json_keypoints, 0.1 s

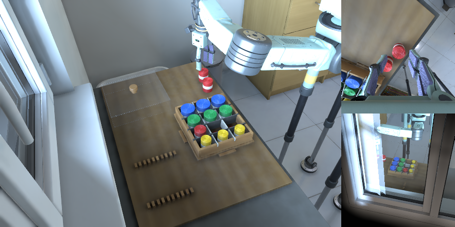R 509 -325 105, 0 1 -100, -88 -47 0, 54. Base. Camera 950 540 781, -22 -68 -70, -93 37 -7
{"arm": {"points": [509.1, -326.5, 225.5, 541.7, -308.0, 105.6, 476.0, -343.0, 105.4]}, "base": [0.0, 0.0, 0.000]}

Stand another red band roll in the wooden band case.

{"arm": {"points": [507.9, -328.6, 223.0, 541.2, -311.4, 103.1, 475.4, -346.2, 103.0]}, "base": [-0.2, 0.1, 0.000]}
